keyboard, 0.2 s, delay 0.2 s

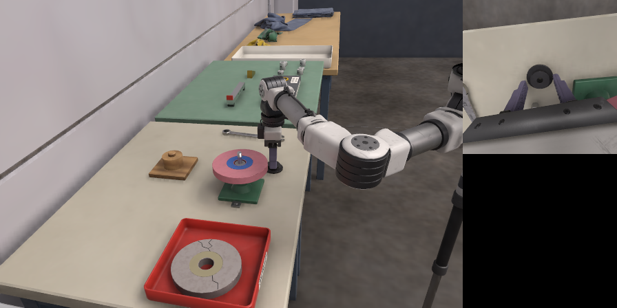R 87 573 954, -1 100 -1, -12 -1 -99, 52. Base. Camera 1467, -3 50 87, 100 7 0

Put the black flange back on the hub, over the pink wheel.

> f3
